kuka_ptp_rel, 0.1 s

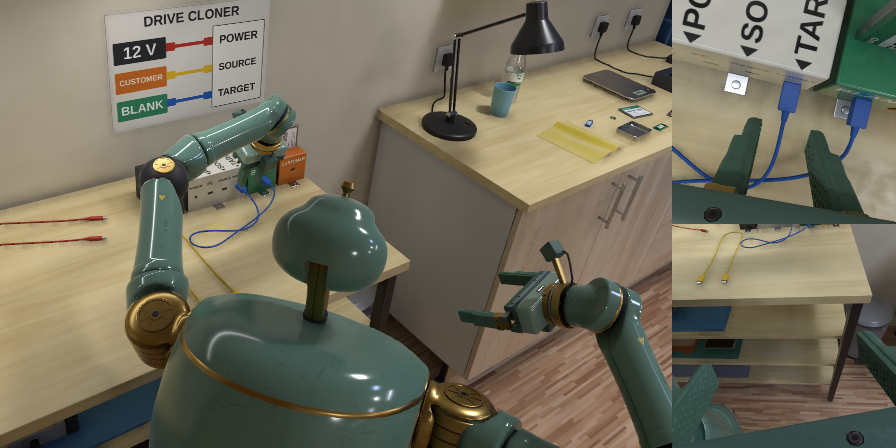R joints 95 113 -28 136 -42 70 -54, 360 -242 222, 41 76 -50, 91 -41 11, 110. L joints 133 32 -101 62 -136 120 42, 717 332 86, 19 30 -93, 83 -56 -1, 36. Torso joints 109. Base. Camera -563 -185 938, 80 19 -57, 30 -95 12

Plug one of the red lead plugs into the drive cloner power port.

R: PTP_REL {A1 -0.10, A2 -0.06, A3 0.12, A4 0.01, A5 -0.04, A6 -0.04, A7 0.11}
L: PTP_REL {A1 1.01, A2 -0.04, A3 0.04, A4 2.69, A5 0.06, A6 1.57, A7 1.61}
